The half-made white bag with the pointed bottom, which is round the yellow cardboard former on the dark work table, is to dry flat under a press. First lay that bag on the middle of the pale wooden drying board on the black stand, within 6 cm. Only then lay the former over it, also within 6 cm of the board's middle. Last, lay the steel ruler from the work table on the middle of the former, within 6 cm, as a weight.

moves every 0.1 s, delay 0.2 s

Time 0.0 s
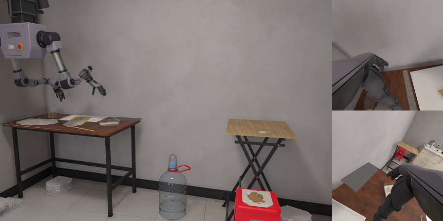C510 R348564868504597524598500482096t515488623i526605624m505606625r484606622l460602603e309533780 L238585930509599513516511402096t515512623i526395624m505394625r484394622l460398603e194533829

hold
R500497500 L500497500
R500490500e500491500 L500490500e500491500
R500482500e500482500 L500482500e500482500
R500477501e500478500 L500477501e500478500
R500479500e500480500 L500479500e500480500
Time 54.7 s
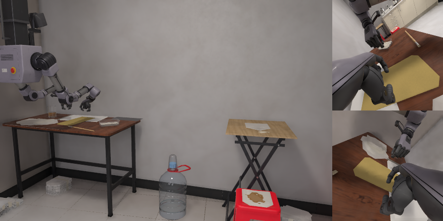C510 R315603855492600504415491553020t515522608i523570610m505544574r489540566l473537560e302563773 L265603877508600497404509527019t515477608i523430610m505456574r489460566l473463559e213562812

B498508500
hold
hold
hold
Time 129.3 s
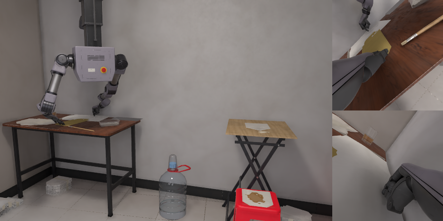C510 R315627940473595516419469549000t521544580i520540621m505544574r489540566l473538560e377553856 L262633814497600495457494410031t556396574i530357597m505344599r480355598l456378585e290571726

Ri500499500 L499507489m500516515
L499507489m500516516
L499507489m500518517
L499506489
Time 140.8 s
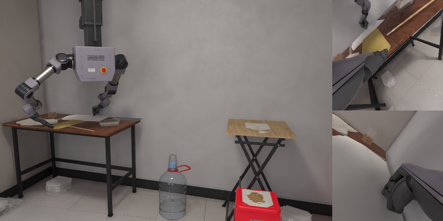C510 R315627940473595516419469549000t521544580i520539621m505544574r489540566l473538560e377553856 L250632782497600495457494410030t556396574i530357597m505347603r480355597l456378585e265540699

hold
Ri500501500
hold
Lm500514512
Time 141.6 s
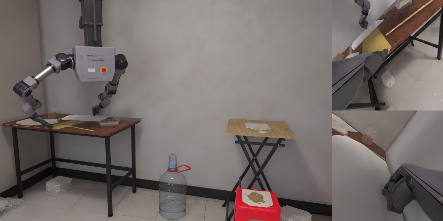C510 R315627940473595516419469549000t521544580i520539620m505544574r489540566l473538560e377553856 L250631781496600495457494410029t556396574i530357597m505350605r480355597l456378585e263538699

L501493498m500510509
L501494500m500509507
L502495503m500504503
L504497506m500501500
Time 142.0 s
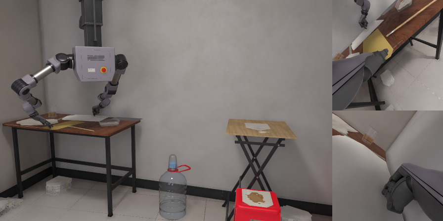C510 R315627940473595516419469549000t521544580i520539621m505544574r489540566l473538560e377553856 L250628781496600492457491410024t556396574i530357597m505360614r480355597l456378585e260535698

L504500508m500495496
L505501509m500491492
L504501507m500490491
Ri500501500 L503503505m500491491
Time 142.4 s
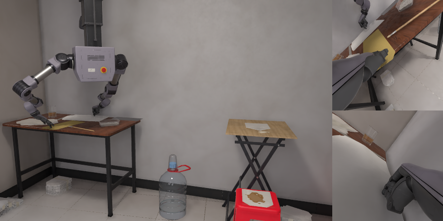C510 R315627940473595516419469549000t521544580i520539621m505544574r489540566l473538560e377553856 L252628784496600491457490410025t556396574i530357597m505356611r480355597l456378585e264540700

L502505504m500494494
L502508502
L501509499
Ri500499500 L499507496
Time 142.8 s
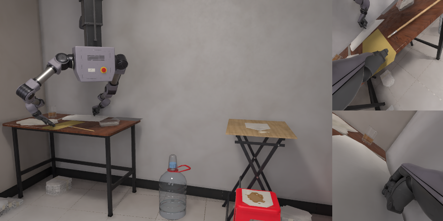C510 R315627940473595516419469549000t521544580i520540621m505544574r489540566l473538560e377553856 L253630786496600491457490410030t556396574i530357597m505347602r480355597l456378585e268545701

L497504493
L496502490
Ri500499499 L497500491m500502503
L498496494m500503504
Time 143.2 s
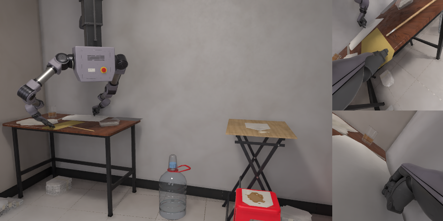C510 R315627940473595516419469549000t521544580i520539621m505544574r489540566l473538560e377553856 L252632784496600492457491410031t556396574i530357597m505345599r480355597l456378585e267544700

L499493497
Ri500499500 L500491499
L501492500m500500499
Ri500498499 L501495500
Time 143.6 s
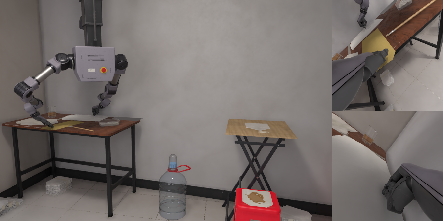C510 R315627940473595516419469549000t521544580i520539620m505544574r489540566l473538560e377553856 L251629783496600491457490410030t556396574i530357597m505347603r480355597l456378585e263539699

Lm500499499
hold
Ri500499500
hold
hold
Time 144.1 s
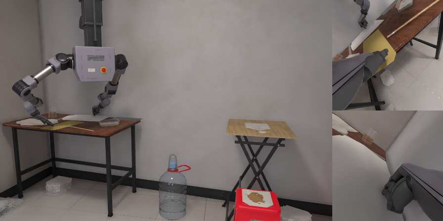C510 R315627940473595516419469549000t521544580i520539620m505544574r489540566l473538560e377553856 L251628783496600491457490410030t556396574i530357597m505346602r480355597l456378585e262537699

Ri500500499
hold
R501496497i500501500 L497491504
R502484495 L492474511500500502500
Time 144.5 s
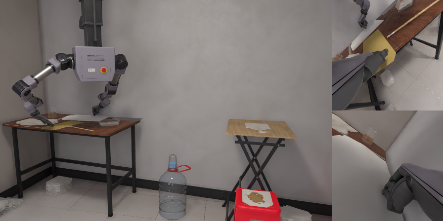C510 R315627940473595516419469549000t521544580i520539620m505544574r489540566l473538560e377553856 L251628783496600491457490410030t556396574i530357597m505347602r480355597l456378585e262537699

R500478493500498500500i500503502 L485470522501499504500
R497481491499493499500i500506504 L478479537502498504500
R498487491499489498500i500506503 L481490549502499503500
R498491490499487498500 L490497555502500501500
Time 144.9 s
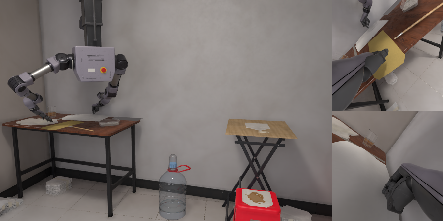C510 R315620936474595514416470545000t521544580i520543623m505544574r489540566l473538560e379558850 L244617792491599492459489410030t556397574i530357597m505347602r480355597l456378585e255534703

R498494487499486497500 L500499557502502499500
R498496485499487497500 L508499557501504498500
R500498484499487498500 L513500555501505497500
R502500483499487497500 L518500555502506497500
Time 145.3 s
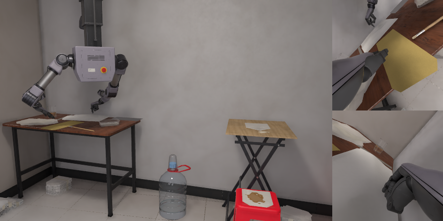C510 R314617931476597508408474529000t521544580i520547624m505544574r489540566l473538560e379558850 L243617816492600495456492411030t556396574i530357597m505347602r480355597l456378585e269562726

R504500484499487497500 L520500552502507497500
R505500483499487497500 L522500553502508496500
R506499483499487497500 L525499552502509496500
R508497483499487496500 L527499551502510497500
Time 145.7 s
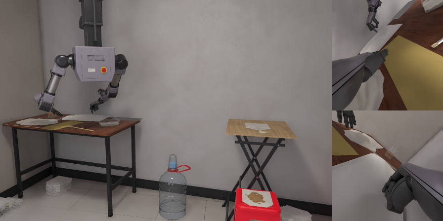C510 R316617923479598503403478510000t521544580i520547624m505544574r489540566l473538560e380559849 L252617840498600498446497416030t556396574i530357597m505347602r480355597l456378585e280573755

R509494482499487496500 L528500549502511497500
R510492483499487496500 L529500548502511497500
R511491483500487496500 L530497546503511497500
R513490483500488496500 L532494544503512497500
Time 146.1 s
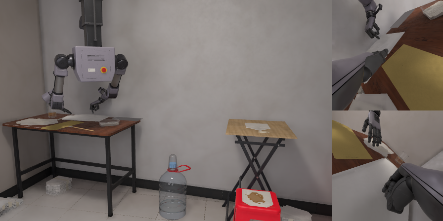C510 R320615915484599499402484491000t521544580i520547624m505544574r489540566l473538560e381561848 L264617863503600501433503426030t556396574i530357597m505347602r480355597l456378585e289572781

R514489482499488496500 L533487541502513498500
R515489483499487496500 L533479539502513499500
R512492487499490497500 L525480529502510499500
R505496494 L511491513
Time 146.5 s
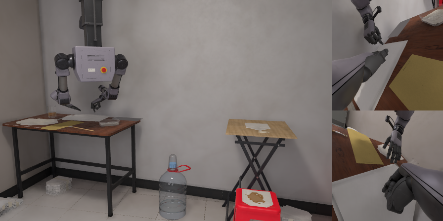C510 R327610908491600497405490472000t521544580i520547624m505544574r489540566l473538560e382563844 L279611882507600503420508441030t556396574i530357597m505347602r480355597l456378585e296564801

R500500497499499499500
hold
hold
L500500500
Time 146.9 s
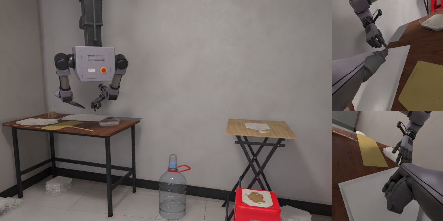C510 R328609906492600496406491468000t521544580i520547624m505544574r489540566l473538560e382563844 L281609885508600504418508444030t556396574i530357597m505347602r480355597l456378585e297562804

hold
R500500500 Lt510507505i499505506m500506506r500502502
Lt522532521i498516516m500544523r502520515l502508507
Lt513562538i497526521m500590509r507572519l509539519
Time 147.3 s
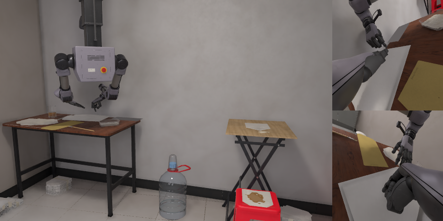C510 R328609906492600496406492468000t521544580i520547624m505544574r489540566l473538560e382563844 L281609885508600504418508443030t559398575i530358599m505348604r480356598l456378585e297562804

Lt478584544i496531520m500594469r508596484l515574501
Lt441583528i497522512m500557450r506572454l514570468
Lt451552511r502529453l507539460
Lt469527498
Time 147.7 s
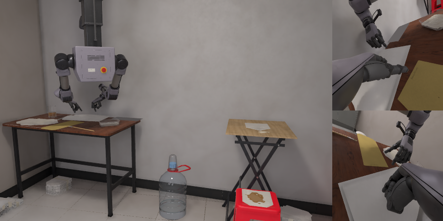C510 R328609906492600496406492468000t521544580i520547624m505544574r489540566l473538560e382563844 L281609885508600504418508443048t547486625i526391623m505454587r489455589l472454587e297562804

Lt488510497m500501497
Lr500500498l500500495
Rt500500508i501509503 Lm500500499
Rt498491529i503528505
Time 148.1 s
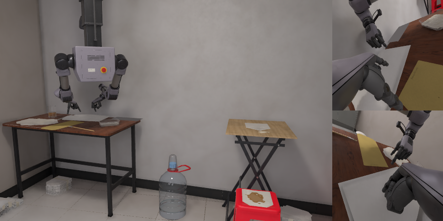C510 R328609906492600496406492468000t521544580i520547624m505544574r489540566l473538560e382563844 L281609885508600504418508443071t516512623i526395624m505457575r489460567l473463562e297562804

Rt495467542i504545503
Rt495450532i504544498
Rt497456512i503532495
Rt499474499
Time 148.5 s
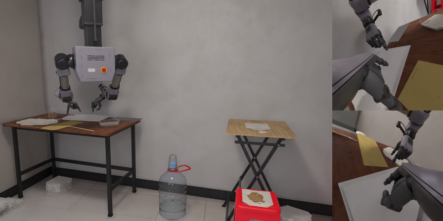C510 R328609906492600496406492468038t516514624i524589629m505544574r489540566l473538560e382563844 L281609885508600504418508443072t515512623i526395624m505456574r489460566l473463560e297562804

hold
hold
hold
R500504500t500501501i500501500 L500504500t500493502i500502501
R500507500t500504501i500497500 L500507500t500489501i500505501
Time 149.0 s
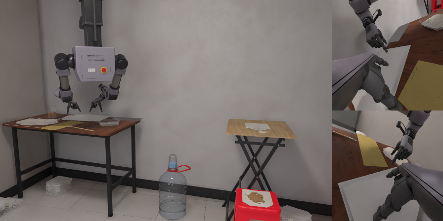C510 R328609906492600496406492468069t515488623i525601626m505544574r489540566l473538560e382563844 L281609885508600504418508443072t515512623i526395624m505456574r489460566l473463560e297562804

R500505500t500508502i500494500 L500505500t500487501i499508501
Rt500510501i499491499 Lt500489498i499509500
Rt499511500i499491497 Lt500490493i499510500
Rt500508500i500491493 L500500500t500490489i499510496
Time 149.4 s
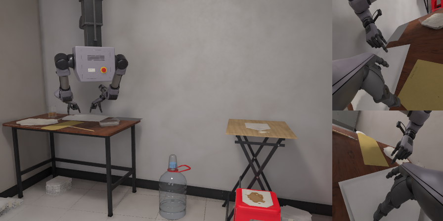C510 R328611906492600496406492468061t515494624i525595626m505544574r489540566l473538560e382563844 L281611885508600504418508444056t515500624i525402626m505456574r489460566l473463560e297562804

Ri499491489 Lt500490486i499510491
Rt500502496i499491487 Lt500490491i499509487
Rt500506491i499491491 Lt500491495i500509488 B499502498
Rt500509488 Lt500497499i499509493 B498507494
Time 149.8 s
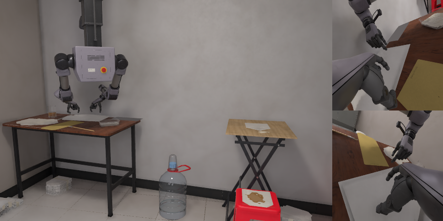C510 R328611906492600496406492468044t515503625i524581616m505544574r489540566l473538560e382563844 L281611885508600504418508443034t515485611i524417619m505456574r489460566l473463560e297562804

Rt500509487i500496499 Lt500497500i500504498 B496514488
Rt500509492i500496500 Lt500498500i500503500 B495521482
Rt500506498i500499500 Li500502500 B493528476
Rt500505500i499493498m500500499r500500498l500500499 Lt500494498i499507497m500500498r500500498l500499498 B491535470
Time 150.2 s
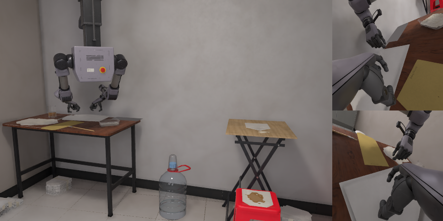C510 R329611904492600496405492471029t515515611i523573609m505544574r489540566l473538560e380563840 L281611884508600504417508446023t516479609i523426610m505456574r489460566l473463560e294562802

Rt500502499i500499500m500499500r500500499l500499500 Lt500501500i500501500m500501500r500500499l500499500 B489540465
Rt500503498i500498500l500500501 Lt500497499i499505499m500500499r500500499l500500499 B488546460
Rt501511496i500492497m500500498r500500498l500501498 Lt500502501i500498501m500500501r500500501l500501501 B488550456
Rt500501500i500501501m500500501r500500501l500501500 B487554452
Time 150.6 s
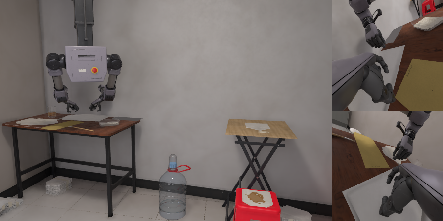C510 R329611896492600497402491480021t515521609i523569609m505543574r489540565l473537559e374563826 L280611881508600503412508454018t516476608i523431609m505457574r489460565l473462559e283562798

R500500501m500500501 Ll500500501 B486560448
B485563445
Ri500502500 B485566442
R499500500 B485566442
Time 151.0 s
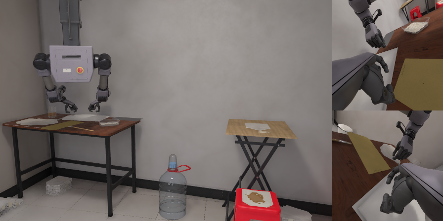C510 R329611885492600498400491495018t516523608i523569610m505543574r489540566l473538559e362563808 L278611877508600501406508468019t516477608i523429609m505457574r489460566l473463560e268562794

B484570440
B484569440
B484569440
B484569439
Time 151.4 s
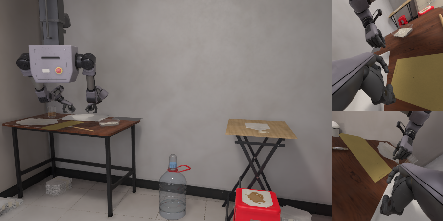C510 R325611871491600500401491513020t515522608i523570610m505543574r489540566l473538560e344563790 L274611873508600500401508485020t516477608i523429609m505457574r489460566l473462560e249562793

B485567442
B485565443
B485562446
B486558449
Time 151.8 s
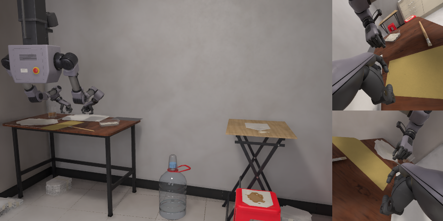C510 R319611858491600502405491531020t515522608i523570610m505543574r489540566l473538560e324563775 L269611869508600498400508504020t516477608i523429609m505457574r489460566l473462560e231562795

B487553454
B488548458
B489543462
B491538467
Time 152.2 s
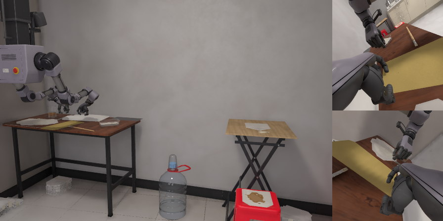C510 R313611848492600503411491545020t515522608i523570610m505543574r489540566l473538560e305563765 L265611866508600497402508519020t516477608i523429609m505457574r489460566l473462560e217562799

B492531473
B493525477
B495519483
B497512490
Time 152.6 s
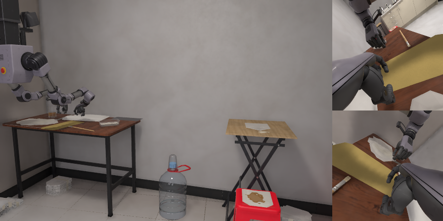C510 R308611843492600504416491553020t515522608i523570610m505543574r489540566l473538560e294563761 L262610866508600496404508528020t516477608i523429609m505457574r489460566l473462560e208562803

hold
hold
hold
hold
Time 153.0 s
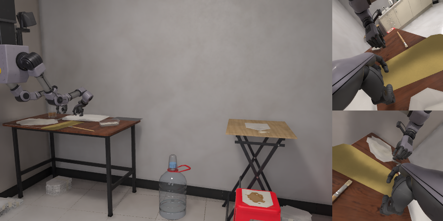C510 R306611841492600504417491555020t515522608i523570610m505543574r489540566l473538560e291563761 L261611865508600496405508530020t516477608i523429609m505457574r489460566l473462560e206562803

hold
hold
hold
R491517502 L503518497
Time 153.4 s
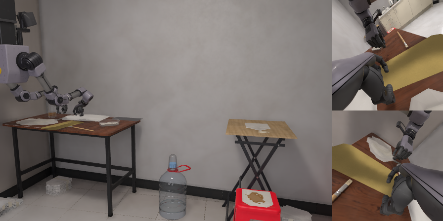C510 R307611841492600504417492555020t515522608i523570610m505543574r489540566l473538560e291563761 L262611865508600496405508530020t516477608i523429609m505457574r489460566l473462560e207562803

R482533504500501500500 L505535493500501500500
R477539504 L505540491
R480535504501501500500 L505535493
R487525503 L505524496501501499500
